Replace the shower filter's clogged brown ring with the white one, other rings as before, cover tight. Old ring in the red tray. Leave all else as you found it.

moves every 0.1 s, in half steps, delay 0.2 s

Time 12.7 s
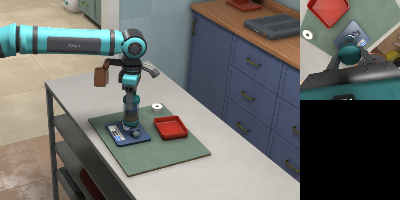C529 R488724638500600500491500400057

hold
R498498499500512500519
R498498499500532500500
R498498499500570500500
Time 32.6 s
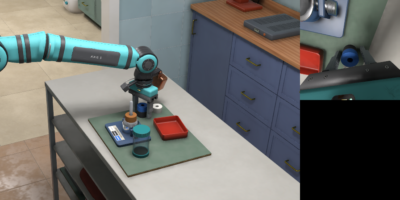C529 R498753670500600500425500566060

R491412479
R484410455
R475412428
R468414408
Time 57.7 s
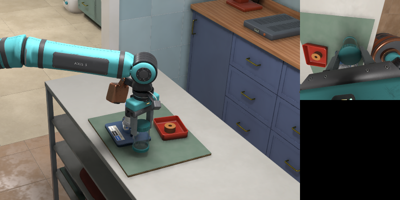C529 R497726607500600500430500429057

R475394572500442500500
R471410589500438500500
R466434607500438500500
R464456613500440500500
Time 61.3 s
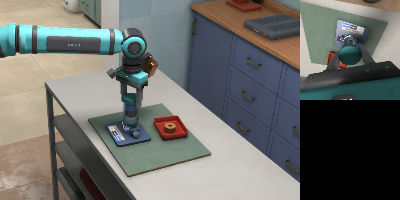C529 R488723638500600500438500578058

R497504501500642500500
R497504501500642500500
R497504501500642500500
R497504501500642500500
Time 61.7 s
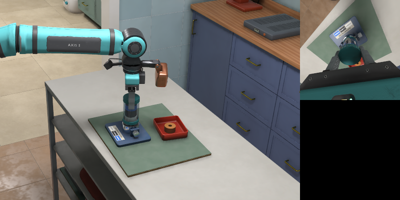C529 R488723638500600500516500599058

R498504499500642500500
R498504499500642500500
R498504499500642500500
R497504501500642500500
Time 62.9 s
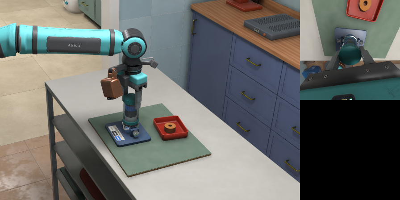C529 R488724638500600500557500418058

hold
hold
hold
R498504499500488500518
R498504499500468500500
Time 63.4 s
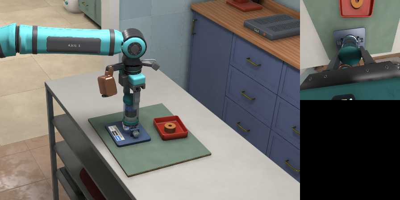C529 R488724638500600500550500413058

R498504499498430499500
R497496501498396499500
R497494501500372500500
R497492501500364500500
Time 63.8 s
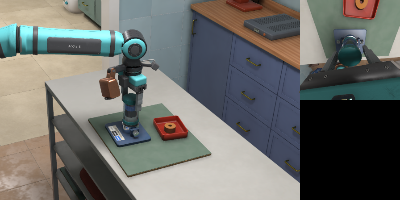C529 R488725638500600500570500428076

R498492499500360500500
R498492499501360498500
R498496499501360498500
R498498499500360500500
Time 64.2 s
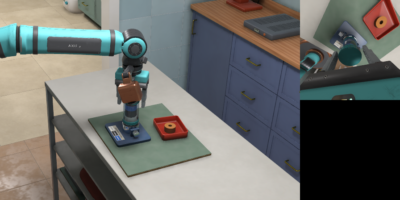C529 R488724638500600500600500500076

R498498499500360500500
R498498499500360500500
R498496499500360500500
R496496499501360498500
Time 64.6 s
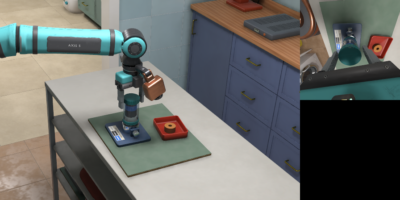C529 R488724638500600500574500567076

R498496499501360498500
R498498499502360501500
R498498499500360500500
R498498499500360500500
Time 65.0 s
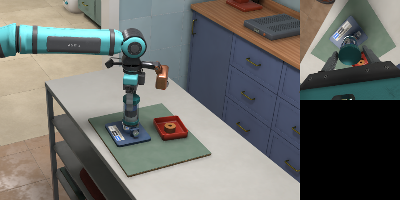C529 R488724638500600500490500599076

R498498499500358500500
R498498499500358500500
R498498499500360500500
R498498499502360501500
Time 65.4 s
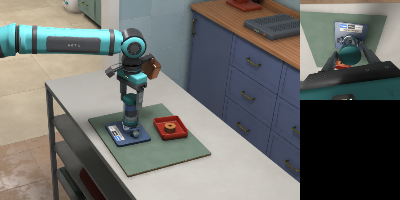C529 R488724638500600500419500559076

R497496501500364500500
R498498499499384502500
R498498499500412500477
R498498499
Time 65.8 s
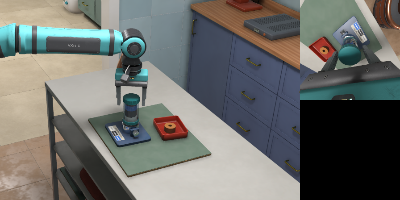C529 R488724638500600500400500491076

R498498499500488500500
R498498499500532500500
R498498499500570500500
R498498499500602500492
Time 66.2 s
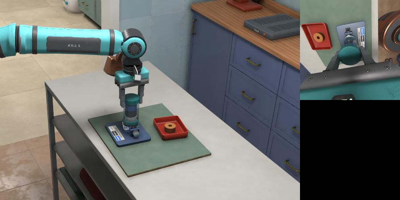C529 R488724638500600500411500455058

R498498499500622500500
R498498499500632500500
R498498499500636500500
R498498499500636500500
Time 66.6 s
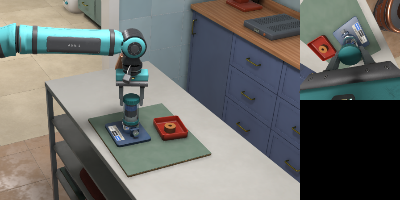C529 R488724638500600500401500514058

R497498501500636500500
R497498501500636500500
R497498501500636500500
R498498499500636500500
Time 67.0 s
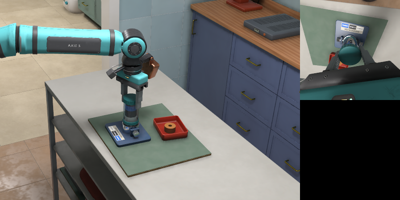C529 R488724638500600500442500581058

R498498499500636500500
R498498499500636500500
R497498501500636500500
R497498501500636500500
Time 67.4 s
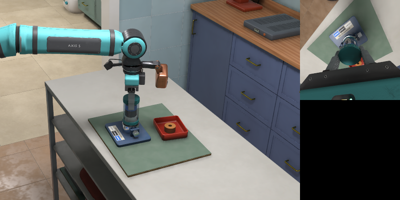C529 R488724638500600500518500598058

R497498501500636500500
R497498501500636500500
R498498499500638500500
R498498499500638500500
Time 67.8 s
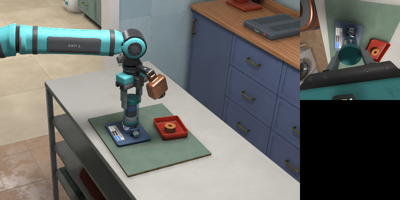C529 R488724638500600500578500563058

R498498499500636500500
R497498501500636500500
R497498501500634500500
R497498501500630500500
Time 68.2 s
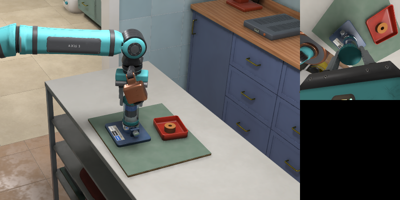C529 R488724638500600500597500477058

R498498499500612500500
R498498499500574500500
hold
hold
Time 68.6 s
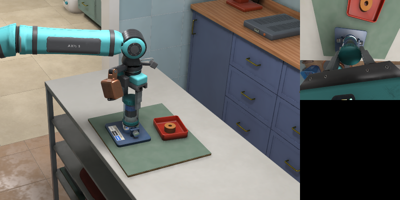C529 R488724638500600500562500422058

hold
hold
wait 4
R498498499500486500518
R498498499500468500500
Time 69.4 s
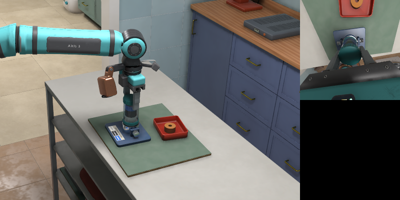C529 R488724638500600500549500413058

R498498499500430500500
R498498499500396500500
R498496499500372500500
R498496499500362500500
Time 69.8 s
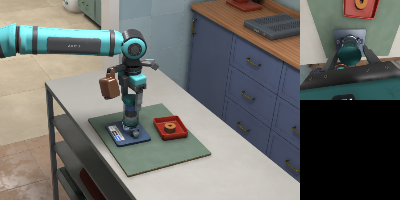C529 R488724638500600500570500428076

R498496499500360500500
R498498499501360498500
R498498499501360498500
R496498499501360498500
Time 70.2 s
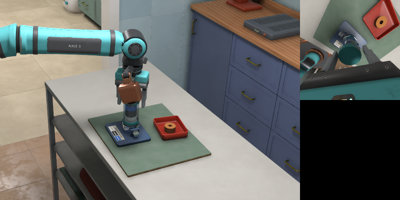C529 R488724638499600500600501501076

R496498499500360500500
R498498499500360500500
R498498499501360498500
R498498499501360498500
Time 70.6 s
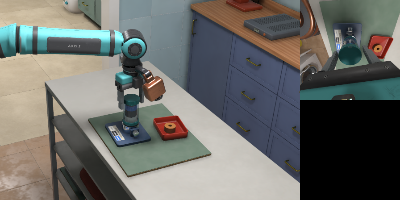C529 R488724637499600500567500574076

R498496499501360498500
R498496499500360500500
R498498499500360500500
R497498501500360500500
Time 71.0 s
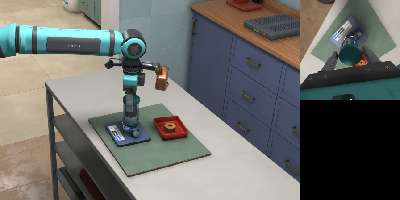C529 R488724637500600500500500600076

R497498501500360500500
R498498499500358500500
R498498499500358500500
R498498499502360501500
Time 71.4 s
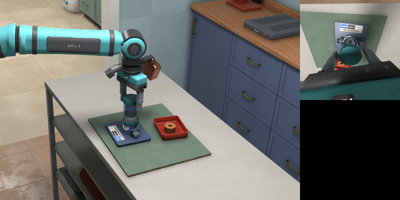C529 R488724638500600500426500567076

R498498499500364500500
R498498499499384502500
R498498499500412500477
hold
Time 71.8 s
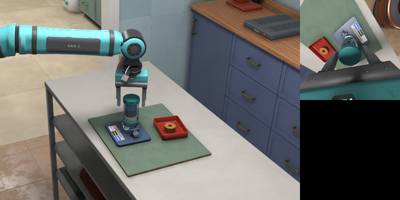C529 R488724637500600500402500481076

R498496499500488500500
R498496499500532500500
R498498499500570500500
R498498499500604500493
